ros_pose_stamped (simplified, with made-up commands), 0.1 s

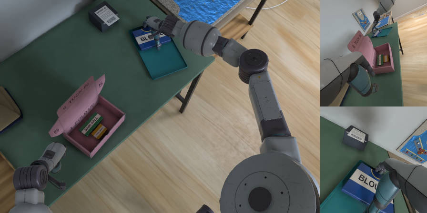R 959 -520 28, -1 0 -100, 94 -35 -1, 119, tips 21 -21 147, 30 138 149, 5 139 150. L 705 271 194, 0 0 -100, -55 83 0, 13, tips 21 -35 153, 23 -82 155, 8 -54 93. Base. Camera 312 320 1509, 20 -35 -91, -71 -70 11
right_pose: {position: {x: 0.9587, y: -0.5198, z: 0.0279}, orientation: {x: -0.820, y: -0.572, z: 0.004, w: 0.001}}
right_gripper: {position: 0.1190}
right_thumb: {thumb_x: 0.0213, thumb_y: -0.0214, thumb_z: 0.1474}
right_index: {index_x: 0.0300, index_y: 0.1380, index_z: 0.1490}
right_middle: {middle_x: 0.0054, middle_y: 0.1389, middle_z: 0.1501}
left_pose: {position: {x: 0.7054, y: 0.2712, z: 0.1938}, orientation: {x: 0.288, y: -0.958, z: 0.001, w: 0.001}}
left_gripper: {position: 0.0132}
left_thumb: {thumb_x: 0.0213, thumb_y: -0.0348, thumb_z: 0.1528}
left_index: {index_x: 0.0232, index_y: -0.0824, index_z: 0.1545}
left_middle: {middle_x: 0.0083, middle_y: -0.0543, middle_z: 0.0928}
base: {forward: 0.0000, left: 0.0000, turn_left: 0.000}

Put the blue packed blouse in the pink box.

right_pose: {position: {x: 0.9453, y: -0.5149, z: 0.0279}, orientation: {x: -0.820, y: -0.573, z: 0.004, w: 0.002}}
right_thumb: {thumb_x: 0.0210, thumb_y: -0.0214, thumb_z: 0.1475}
right_index: {index_x: 0.0299, index_y: 0.1373, index_z: 0.1491}
right_middle: {middle_x: 0.0055, middle_y: 0.1386, middle_z: 0.1502}
left_pose: {position: {x: 0.7045, y: 0.2708, z: 0.1943}, orientation: {x: 0.288, y: -0.958, z: 0.001, w: 0.000}}
left_thumb: {thumb_x: 0.0211, thumb_y: -0.0346, thumb_z: 0.1528}
left_index: {index_x: 0.0230, index_y: -0.0814, index_z: 0.1545}
left_middle: {middle_x: 0.0083, middle_y: -0.0544, middle_z: 0.0930}
base: {forward: -0.0001, left: 0.0000, turn_left: 0.000}
